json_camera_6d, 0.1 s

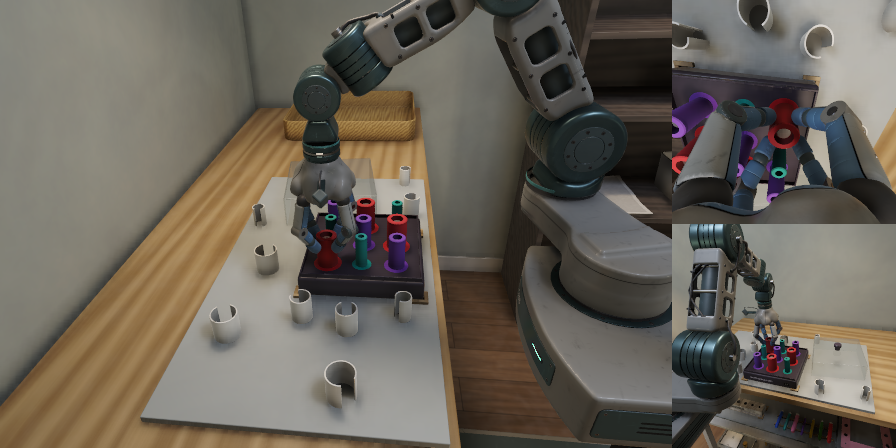R -17 25 808, 3 84 54, -70 -36 62, 34, tips 0 -26 158, 26 0 158, 0 27 157, -27 0 157. Base. Camera 552, -4 -85 -52
{"arm": {"position": [-0.017, 0.025, 0.808], "rotation": [-0.715, 0.395, -0.577, -0.699, -0.364, 0.616], "gripper": 0.034, "thumb": [0.000, -0.026, 0.158], "index": [0.026, 0.000, 0.158], "middle": [0.000, 0.027, 0.157], "ring": [-0.027, 0.000, 0.157]}, "base": [0.000, 0.000, 0.000]}

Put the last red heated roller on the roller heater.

{"arm": {"position": [-0.018, 0.019, 0.805], "rotation": [-0.715, 0.395, -0.577, -0.699, -0.364, 0.616], "gripper": 0.044, "thumb": [0.000, -0.034, 0.158], "index": [0.034, 0.000, 0.158], "middle": [0.000, 0.034, 0.157], "ring": [-0.034, 0.000, 0.157]}, "base": [0.000, 0.000, 0.000]}
